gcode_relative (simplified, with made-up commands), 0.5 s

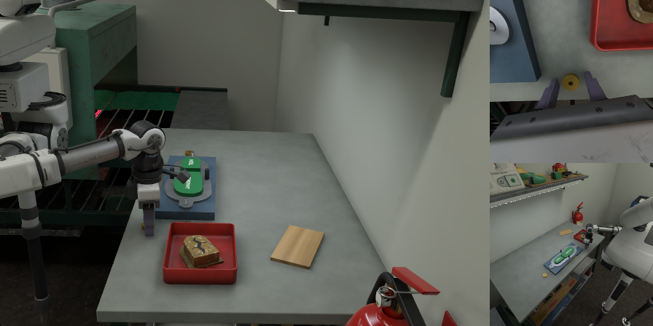R 530 -168 15, 0 1 -100, 19 -98 -1, 48. Base. Camera 685 -1203 607, 6 92 -38, 100 -4 5

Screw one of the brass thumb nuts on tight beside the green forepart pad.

G91 G1 X-0.2 Y0.1 Z0.5 A0.0 B0.0 C0.0 S15.3
